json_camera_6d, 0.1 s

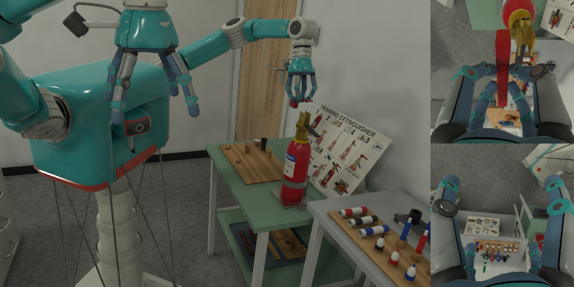R -97 -62 471, -4 91 42, 39 -37 84, 126, tips 0 -73 123, 72 0 123, 0 72 123, -72 0 123. L 273 -144 1022, 1 99 16, 48 -14 86, 23, tips 0 19 123, 17 0 124, 0 -17 123, -19 0 123. Base. Camera 683, 4 -91 -42
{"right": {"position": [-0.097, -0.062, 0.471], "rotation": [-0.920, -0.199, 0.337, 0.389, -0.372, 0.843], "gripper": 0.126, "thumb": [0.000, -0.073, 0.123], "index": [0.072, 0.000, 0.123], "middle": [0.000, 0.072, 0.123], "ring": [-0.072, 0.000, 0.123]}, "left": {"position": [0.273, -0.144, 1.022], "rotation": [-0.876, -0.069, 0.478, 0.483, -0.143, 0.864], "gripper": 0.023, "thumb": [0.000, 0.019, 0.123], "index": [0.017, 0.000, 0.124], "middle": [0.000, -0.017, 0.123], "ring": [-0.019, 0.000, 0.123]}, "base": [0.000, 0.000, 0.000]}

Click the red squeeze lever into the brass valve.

{"right": {"position": [-0.097, -0.063, 0.471], "rotation": [-0.920, -0.198, 0.337, 0.389, -0.372, 0.843], "gripper": 0.126, "thumb": [0.000, -0.073, 0.123], "index": [0.072, 0.000, 0.123], "middle": [0.000, 0.072, 0.123], "ring": [-0.072, 0.000, 0.123]}, "left": {"position": [0.280, -0.143, 1.020], "rotation": [-0.875, -0.073, 0.478, 0.483, -0.150, 0.863], "gripper": 0.008, "thumb": [0.000, 0.016, 0.122], "index": [0.012, 0.000, 0.121], "middle": [0.000, -0.012, 0.121], "ring": [-0.013, 0.000, 0.121]}, "base": [0.000, 0.000, 0.000]}
